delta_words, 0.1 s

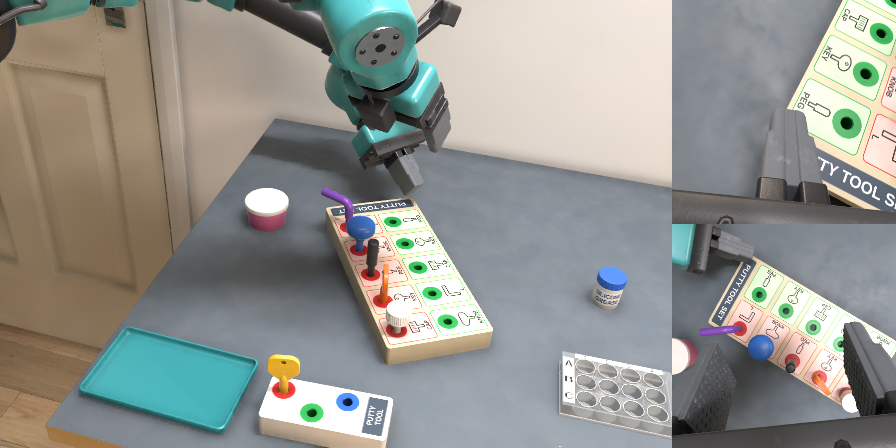R 102 424 782, 32 84 45, 82 -1 -57, 76. L 139 611 939, 47 58 -67, -82 0 -57, 0. Camera 673, 2 59 80, 100 -4 0

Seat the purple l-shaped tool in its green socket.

R left 11 down 18 away 17 ccw 8 L down 10
